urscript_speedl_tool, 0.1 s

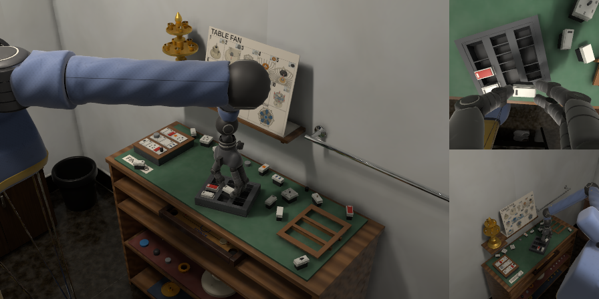R 4 1123 1409, 2 100 -2, 76 -3 -65, 38, tips 0 -31 176, 15 30 178, -15 30 178. Base. Camera 1238, -1 56 83, 100 1 0

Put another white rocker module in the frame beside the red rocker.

speedl(in_tool([0.031, -0.218, 0.000, -0.04, 0.06, -0.89]), a=5)
rq_move(216)
set_thumb([0.000, 0.000, 0.000])
set_index([0.000, 0.000, 0.000])
set_middle([0.000, 0.000, 0.000])
set_base([0.000, -0.001, -0.01])
